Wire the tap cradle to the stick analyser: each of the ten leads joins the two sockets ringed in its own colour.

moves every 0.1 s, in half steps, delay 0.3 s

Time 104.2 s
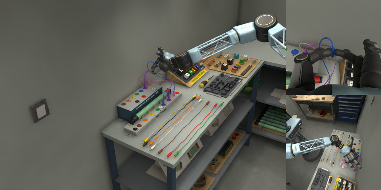C532 R501716685443536573558455568003t500485658i530599675m500511661r470599675e650654643

R440574448504506543500e439630466
R454566456503504532500e449604465
R471548469502502520500
R484534480
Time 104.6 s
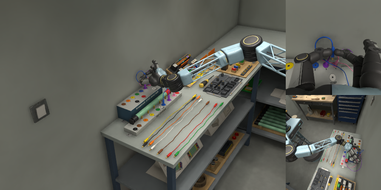C532 R485730675440517578574476563003t500485658i530599675m500511661r470599675e635681639

R493520489
hold
hold
hold
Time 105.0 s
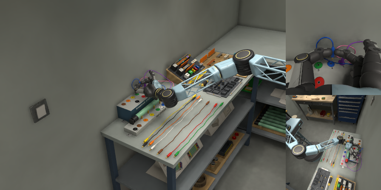C532 R478740669440507580579488561003t500485658i530599675m500511661r470599675e627696634

hold
R502504502
R504510504
R504512504
R502512502
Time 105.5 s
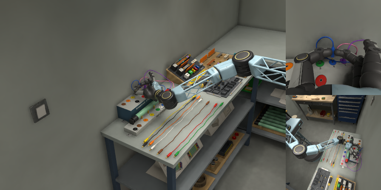C532 R478741668440506579578487561003t500485658i530599675m500511661r470599675e626697633

R502510500
R500510500
R500508500
R500506498
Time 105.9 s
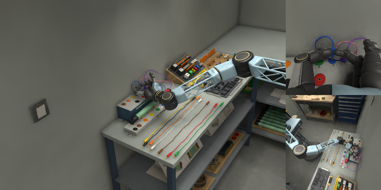C532 R478743669440506579579487561003t500485658i530599675m500511661r470599675e627698633

R500506498
R500504500
hold
hold
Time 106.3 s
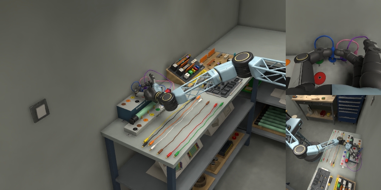C532 R478744669440506579578487561003t500485658i530599675m500511661r470599675e627698633

R500506500
R500510500
R500516500
R500518502
R500518500
R500520500
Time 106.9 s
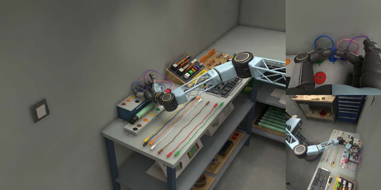C532 R478745669440506580579488561003t500485658i530599675m500511661r470599675e626699633

hold
hold
hold
hold
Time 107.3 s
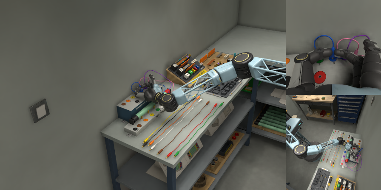C532 R478746669440506580579488561003t500485658i530599675m500511661r470599675e626699633

hold
R500520500
R500522500
R500520502
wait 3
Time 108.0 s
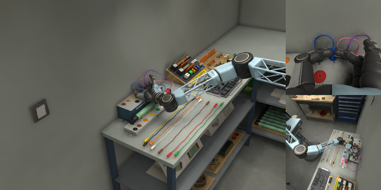C532 R478746669440506579578487561003t500485658i530599675m500512661r470599675e626699633

hold
R500510500t500517489i500502499m500473480r500502499
R500504500t500507494i500512493m500486489r500509494
R500502500t500497499i500515490m500502497r500521486
Rt500493500i500520485m500508499r500518488
Rt500492501i500516487m500509500r500513490
R500500502t500494501m500508501r500509493
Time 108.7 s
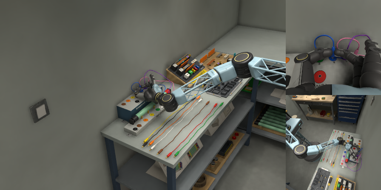C532 R478746669440507579578487561003t500485658i530606671m500512661r470603672e626699633

R502496504496504498500t500498500i500505496m500503500r500510491
R501492506493508493500r500510491
R500488504489508489500m500499500r500505496
R500488504489510489500r500499501e492486497
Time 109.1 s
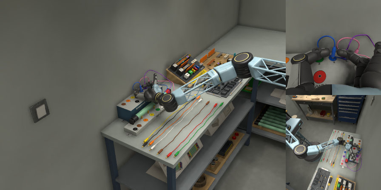C532 R478746669440507580579487561019t500478658i530624657m500521660r470622659e626699633

R501486506489510489500r500496503
R499490506489510489500r500497503
R500492504493506493500
hold
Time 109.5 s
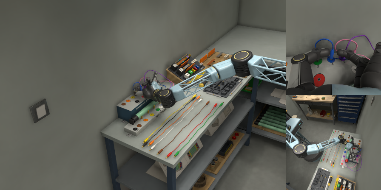C532 R479744670446517582581486556019t500478657i530625656m500520660r470627655e625696632

hold
hold
hold
Rt500503500m500497500
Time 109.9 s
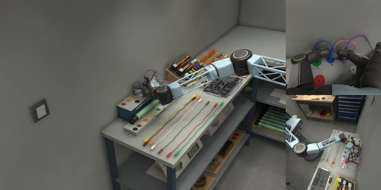C532 R479743671449522583583485554018t500478657i530625656m500520660r470625657e623694632

R498500500t500504500m500495500
Rt500504500
R500500498498500500500t500504500m500495500
R500500500496500498500m500495500
R500502502494500495500t500503500m500495500
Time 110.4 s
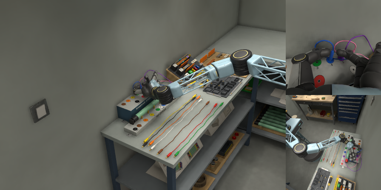C532 R479743671449522583583485554014t500480657i530625656m500518660r470625657e623694632

R498508502t500501499i500499501m500496498r500499501
R500514502t500508495i500494505m500486491r500496504
R500520500498500500500t500514491i500493506m500477484r500493506
R500522500t500516490i500493506m500474482r500491507
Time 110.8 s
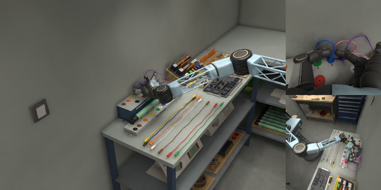C532 R478744671450525583582485555007t500483658i530625656m500513660r470625657e623693632

R500526500t500516491i500492506m500474483r500491507
R500526500t500516491i500492506r500494504
Ri500492506r500497502
Ri500492505
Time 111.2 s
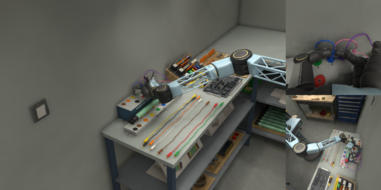C532 R478745671450526583582485555003t500485656i530619662m500512658r470616664e622694631

Ri500492505m500473483
R500520502i500493504r500502498
Ri500493504
hold
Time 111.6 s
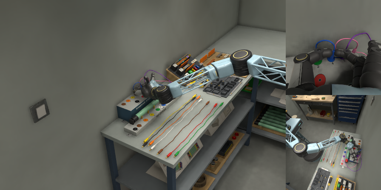C532 R478746671450526582582485555003t500485656i530609669m500512658r470606672e622694631

hold
R500512502t500514492i500500499m500476485r500503498
R500504502t500506496i500511493m500488493r500514490
R500502502t500497501i500516490m500502500r500522484
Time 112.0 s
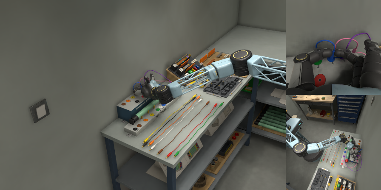C532 R478746671450526582582485555003t500485656i530601674m500512658r470602674e622694631

Rt500493502i500520487m500508502r500519486
Rt500493502i500515489m500509502
Rt500494502i500509492m500508502r500506495
R500496500504500502500t500497500m500503500r500504496
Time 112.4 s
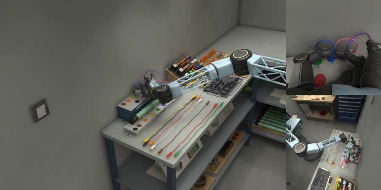C532 R478745671450526582582485555005t500484656i530609669m500512658r470610669e623694632

R502492498508500505500t500499500i500504497m500499500r500503497
Rt500501500m500499500
Ri500504496m500499500
hold
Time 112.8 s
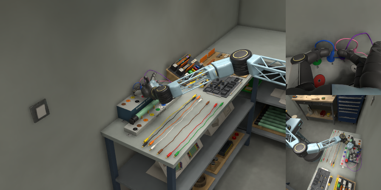C532 R478745671450525583582485555020t500477658i530621661m500521660r470623659e622694632

hold
hold
Rt500503500m500496500
R498500498t500505500m500495500
Rm500495500
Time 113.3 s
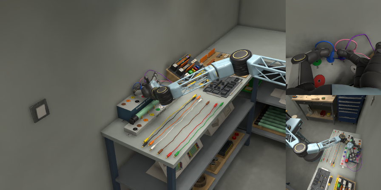C532 R479745671449523583583485554018t500478658i530625657m500520660r470625657e623694632

Rt500504500m500495500
R500500502496500498500t500504500m500495500
R500502504494500495500t500498500m500495500
R500508504494500497500t500502498i500499501m500495497r500499501
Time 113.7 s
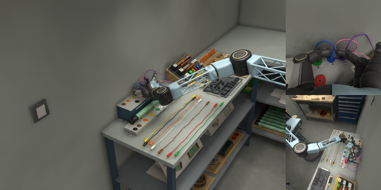C532 R478745671449523583583485554010t500482658i530625657m500515660r470625657e622694631

R500514502t500509494i500494505m500485490r500494505
R500518500t500517490i500493506m500477483r500493506
R500522500t500517489i500492506m500475482r500492506e502514498
R500524500t500517490i500492506m500474482r500492506e502516498
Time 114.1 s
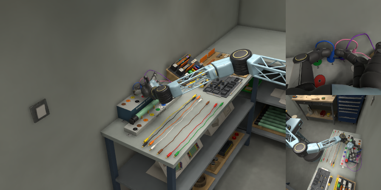C532 R478745671450526583582485555006t500482658i530624657m500512660r470624657e622693631

R500526500i500492506r500492506e502514498
R500526500500500498500i500492505r500492505e502512498
Ri500492505r500492505
Ri500492505r500492505
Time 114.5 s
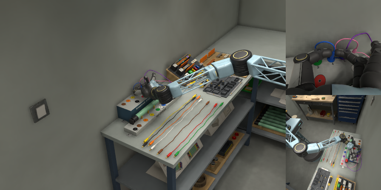C532 R478746671450526582582486555004t500485656i530615665m500512658r470614665e622695631

Ri500492505r500492505
Ri500492504r500492504
Ri500492504r500493504
Ri500494503r500494503
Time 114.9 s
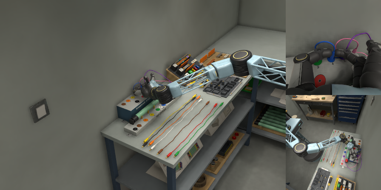C532 R478746671450526582582485555004t500485656i530605671m500512658r470605671e622695631

hold
hold
R500528500
R500532500
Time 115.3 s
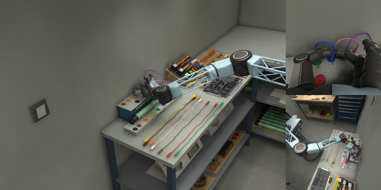C532 R478746671450526582582485555004t500485656i530596676m500512658r470596676e622695631

hold
hold
R502532500
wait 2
R500514500
R500500500
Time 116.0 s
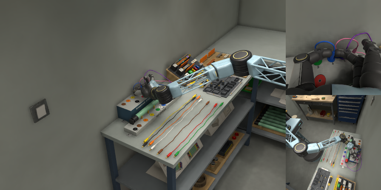C532 R478746671450526583582485555004t500485656i530595676m500512658r470595676e622695631

R500498500
R502498500
hold
hold
Rt500514492i500502499m500476485r500502499
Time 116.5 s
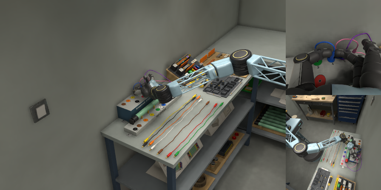C532 R478745671450527582582485555003t500485656i530595676m500512658r470595676e622694631

Rt500506497i500514493m500488493r500514492
Rt500497501i500517491m500502500r500522487
Rt500494501i500520487m500508501r500521486
Rt500494501i500515489m500509501r500516489
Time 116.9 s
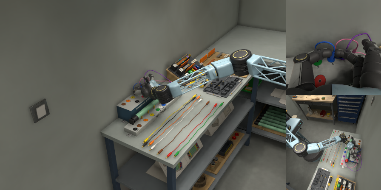C532 R478745671450526583582485555003t500485656i530596676m500512659r470596676e622694631

Rt500495501i500512490r500510492
Rt500498501i500508493m500502501
hold
R500502500m500499500
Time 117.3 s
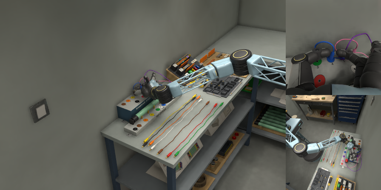C532 R478745671450526583582485555016t500479657i530619662m500519660r470621660e622694632

Rt500501500
hold
R500500498
R505498492
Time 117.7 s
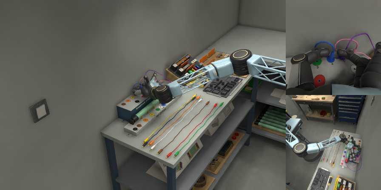C532 R478745671450526583582485555019t500478658i530624657m500520660r470625657e622694632

R510496483
R519490472
R524480462e515494509
R525470450494502503500
R521460442485504511500
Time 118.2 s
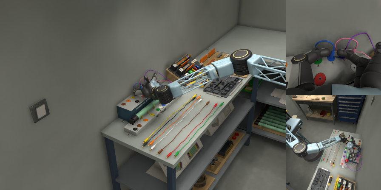C532 R479745669450526582582485555018t500478658i530625657m500520660r470625657e623694632

R519462425474510518500
R519472405464514523500
R516486387456518524500e491538489
R513498383452520522500e480550480
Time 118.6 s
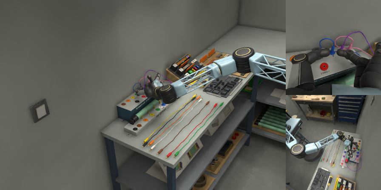C532 R484740660450528582583490555018t500479658i530625657m500520660r470625657e627692634

R511506382452522520500e470552473
R511510384452524516500e463550466
R509516382451524512500e459550462
R509518384449524505500e456552456
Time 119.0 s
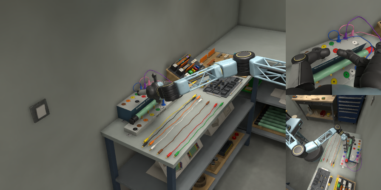C532 R488736639453544577588518544018t500479658i530625657m500520660r470625657e626698633

R509522384450526501500
R506524386450526497500
R506528388450526493500e450524453
R506532390449526489500e453490466
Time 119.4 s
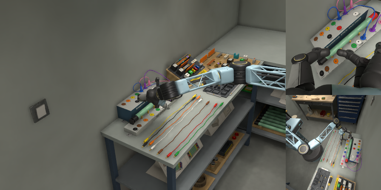C532 R490739615460564565591537519018t500479658i530625657m500520660r470625657e618708626

R506534390449526487500e456458478
R504536392451524484500e458450480
R504542392452522480500e460454478
R503546396450520475500e464458479
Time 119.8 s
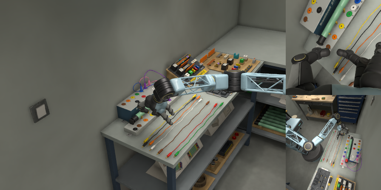C532 R492745592473585545593535489018t500479658i530625657m500520660r470625657e609713617

R504548410454518478500e468476477
R502544430464512481500e480508476
R502538452475508488500e486524479
R501532472
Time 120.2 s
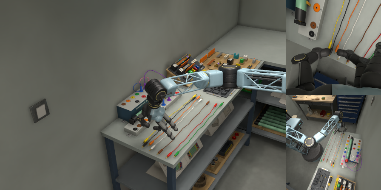C532 R493754570490598518593516466018t500479658i530625657m500520660r470625657e600703613

R501522486
R500510496
hold
hold
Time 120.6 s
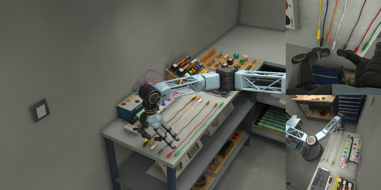C532 R494761558500600501591500458018t500479658i530625657m500520660r470625657e597705609

hold
hold
R491514487498502498500
R484528476497506494500
R480540472497508494500
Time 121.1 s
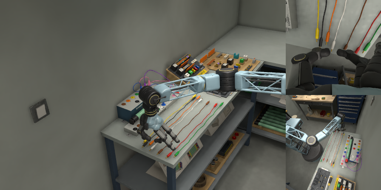C532 R494763558500600500591500458018t500479658i530625657m500520660r470625657e597706608

R484542478499508494500
R491538489
R497528494
R500514500
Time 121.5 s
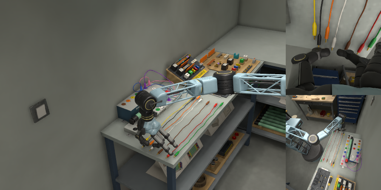C532 R491769554504600498589496455018t500479658i530625657m500520660r470625657e594708604

R504504504
R507500509
R513500515e515508513
R514500519e519510516
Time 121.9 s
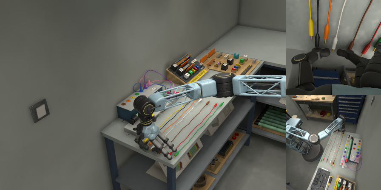C532 R490774553505600498588495453018t500479658i530625657m500520660r470625657e592710601

R514500519498502500500
R514500519
R514500519
R511504511
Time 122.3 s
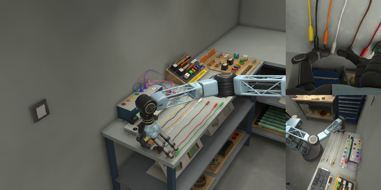C532 R492774556504600498588495453018t500479658i530625657m500520660r470625657e595711604

hold
R500504500
hold
hold
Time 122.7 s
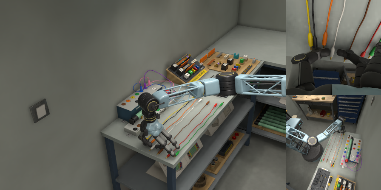C532 R495774559504600497588495453018t500479658i530625657m500520660r470625657e598712607

hold
R500502500t500499500
R500504500
hold
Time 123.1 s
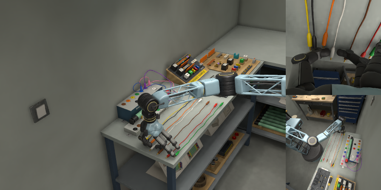C532 R495774559504600497588495453018t500479658i530625657m500520660r470625657e598712607

hold
hold
R502502500
hold
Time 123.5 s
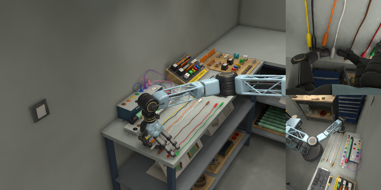C532 R495774559505600497588495453018t500478658i530625657m500519660r470625657e598712606

hold
hold
R500498500t500504500m500496500
R500496500t500505500m500495500
